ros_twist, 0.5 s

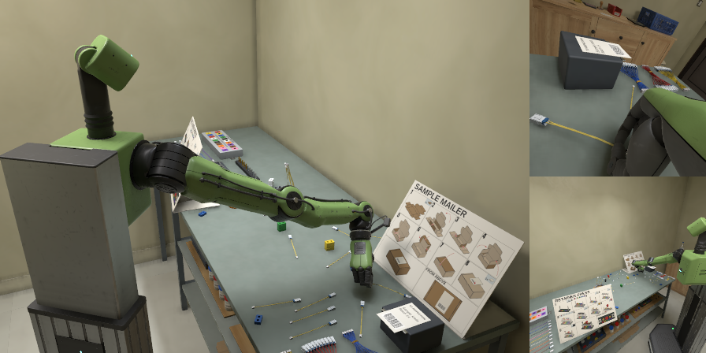R 310 -667 24, -6 -23 -97, -100 5 5, 0, tips 18 39 106, 19 51 108, 7 43 71, -10 40 63. Base. Camera -906 -676 913, 88 24 -41, 26 -97 -1

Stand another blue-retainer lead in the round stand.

twist: {linear: {x: -0.002, y: -0.047, z: 0.200}, angular: {x: 0.03, y: -0.04, z: -0.21}}
gripper: {position: 0.000}
thumb: {thumb_x: 0.000, thumb_y: 0.000, thumb_z: 0.000}
index: {index_x: 0.000, index_y: 0.000, index_z: 0.000}
middle: {middle_x: 0.000, middle_y: 0.000, middle_z: 0.000}
ring: {ring_x: 0.000, ring_y: 0.000, ring_z: 0.000}
cmd_vel: {linear: {x: 0.000, y: 0.000}, angular: {z: 0.000}}
